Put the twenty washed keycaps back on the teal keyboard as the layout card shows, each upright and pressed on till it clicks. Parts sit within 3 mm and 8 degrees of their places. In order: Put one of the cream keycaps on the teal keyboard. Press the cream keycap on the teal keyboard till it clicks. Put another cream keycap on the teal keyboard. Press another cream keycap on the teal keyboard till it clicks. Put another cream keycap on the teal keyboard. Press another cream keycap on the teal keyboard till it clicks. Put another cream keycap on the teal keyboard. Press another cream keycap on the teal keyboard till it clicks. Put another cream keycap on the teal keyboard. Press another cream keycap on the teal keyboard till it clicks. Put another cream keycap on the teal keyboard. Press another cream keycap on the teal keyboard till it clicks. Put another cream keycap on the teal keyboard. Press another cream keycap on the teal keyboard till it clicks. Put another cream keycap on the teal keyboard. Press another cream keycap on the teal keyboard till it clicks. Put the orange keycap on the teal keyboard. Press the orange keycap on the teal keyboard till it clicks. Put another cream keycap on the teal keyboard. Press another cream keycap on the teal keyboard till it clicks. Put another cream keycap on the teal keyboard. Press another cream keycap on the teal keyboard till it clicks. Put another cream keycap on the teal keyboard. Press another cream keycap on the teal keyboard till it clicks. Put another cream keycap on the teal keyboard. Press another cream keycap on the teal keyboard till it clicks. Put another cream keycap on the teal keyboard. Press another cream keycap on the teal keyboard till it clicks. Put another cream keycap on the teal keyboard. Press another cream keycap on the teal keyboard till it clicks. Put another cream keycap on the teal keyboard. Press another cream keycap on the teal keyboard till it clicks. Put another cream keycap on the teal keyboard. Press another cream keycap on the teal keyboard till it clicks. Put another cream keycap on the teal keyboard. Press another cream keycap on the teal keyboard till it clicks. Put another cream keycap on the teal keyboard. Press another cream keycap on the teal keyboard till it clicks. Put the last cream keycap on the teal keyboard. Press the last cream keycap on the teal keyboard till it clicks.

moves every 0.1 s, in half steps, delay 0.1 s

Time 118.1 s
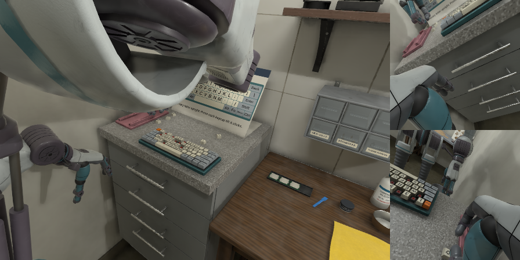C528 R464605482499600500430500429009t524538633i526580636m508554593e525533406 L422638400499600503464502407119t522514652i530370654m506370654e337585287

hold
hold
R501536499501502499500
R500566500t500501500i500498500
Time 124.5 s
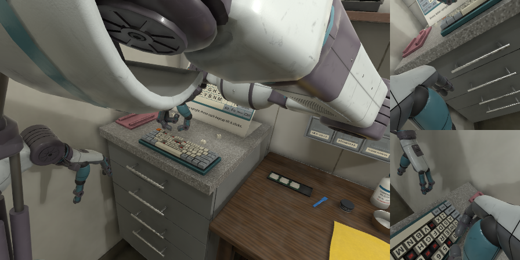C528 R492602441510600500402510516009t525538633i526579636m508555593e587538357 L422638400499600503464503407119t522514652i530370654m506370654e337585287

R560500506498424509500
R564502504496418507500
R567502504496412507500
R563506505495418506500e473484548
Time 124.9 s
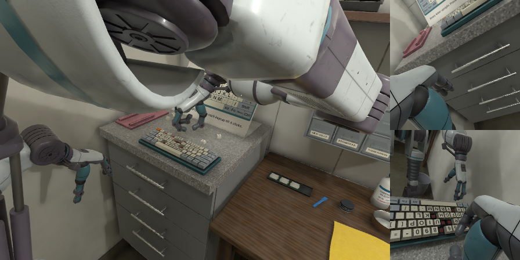C528 R506602442503600503410504456009t525538633i526579635m508555593e584537362 L422638400499600503464503407119t522514652i530370654m506370654e337585287

R553510507494430503500e476470551
R538514505496448502500e479474541
R526514502496466499500
R511510499497482497500
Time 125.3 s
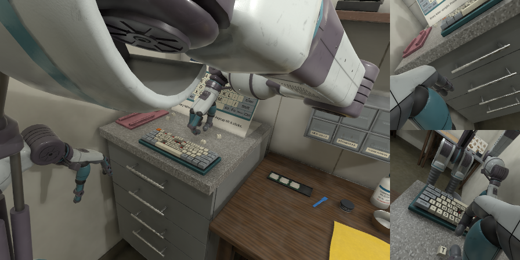C528 R515605443499600501435500424009t525538633i526579635m508555593e580533370 L422638400499600503464503407119t522514652i530370654m506370654e337585287

R503504500
hold
hold
R501534501
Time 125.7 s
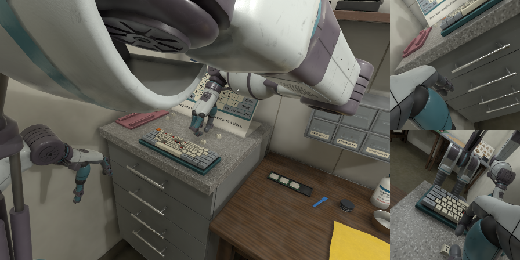C528 R515605443500600501437501423009t525538633i526579635m508555593e579533371 L422638400499600503464503407119t522514652i530370654m506370654e337585287

R501564501t500501500i500499500
R499558499t499505500i500496501
R499526501
Rt500504500i501495500
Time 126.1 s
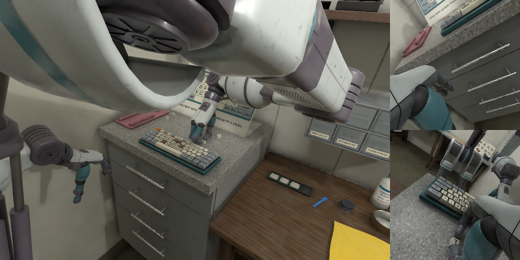C528 R515615443500600501437501423004t524541633i526576636m508555593e577537371 L422638400499600503464503407119t522514652i530370654m506370654e337585287

Rt500503500i500494500
Rt500498499i500499499
Rm500500499
Rm500500498
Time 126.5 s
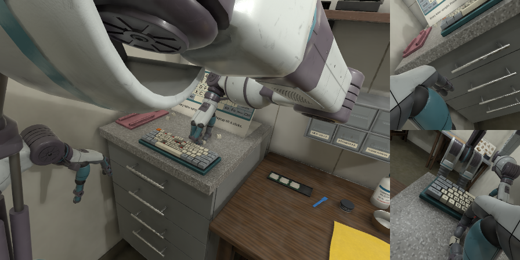C528 R515616443500600501437501423003t524541633i527574635m508555593e577538371 L422638400499600503464503407119t522514652i530370654m506370654e337585287

Rt500501500i500498500
hold
hold
Rm500500499
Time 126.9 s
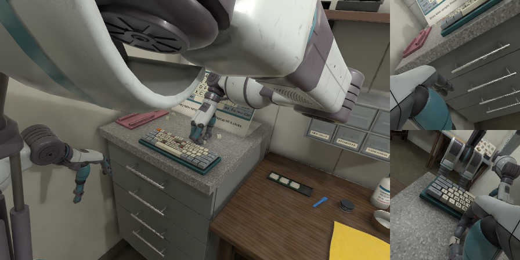C528 R515615443500600501437501423003t524541633i527573636m508555591e577538371 L422638400499600503464503407119t522514652i530370654m506370654e337585287

hold
R500490500
R500470500e510482501
R499450499500512500500e519476493
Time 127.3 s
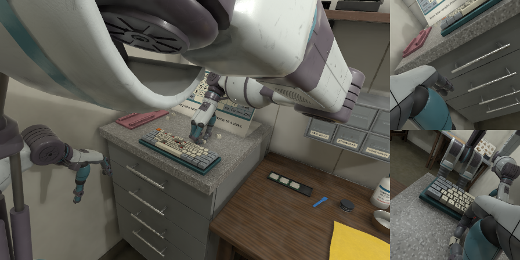C528 R515613443501600501437501423003t524541633i527573636m509555590e578536371 L422638400499600503464503407119t522514652i530370654m506370654e337585287

R491442495500534500500e530480476
R485456492500558500500e539492454
R480480490500578500500e545506435
R477498487499592501500e550512421
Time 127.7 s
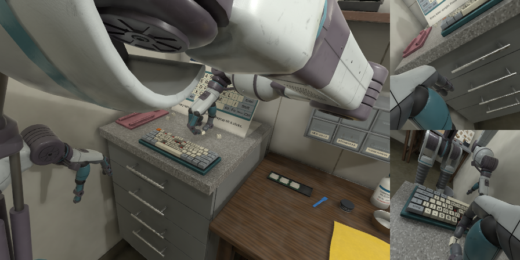C528 R512603442502600501411502454003t524541633i527573636m509555590e586534362 L422638400499600503464503407119t522514652i530370654m506370654e337585287

R475502486500596503500e551510414
R477498487500592503500e545504417
R478500488500586503500e537500426
R480500490503580503500e531498436
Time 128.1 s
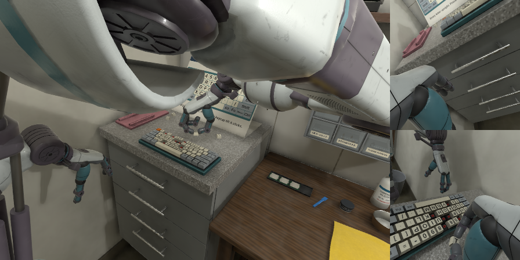C528 R507603439502600498402502521003t524541633i527573636m509555590e595534346 L422638400499600503464503407119t522514652i530370654m506370654e337585287

R480502490503574503500e520518440
R480502490503570503500i500499499e501556436
R481502488503568500500e490566442
R482500490503570500500e488554457
